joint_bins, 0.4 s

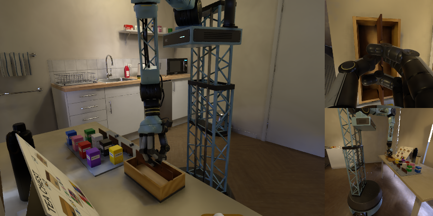R joints -46 75 -3 113 150 31 -123, 426 426 93, 7 38 -92, 95 26 18, 0, tips 0 -6 173, 30 -15 154, 0 16 177, -30 -23 134. Torso joints 822. Base. Camera 648 1061 481, -35 -90 -25, -93 37 -2

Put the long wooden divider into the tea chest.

130 133 128 125 125 131 129 0 128 128 128 128 128 128 128 128 128 128 128 128 128 128 128 128
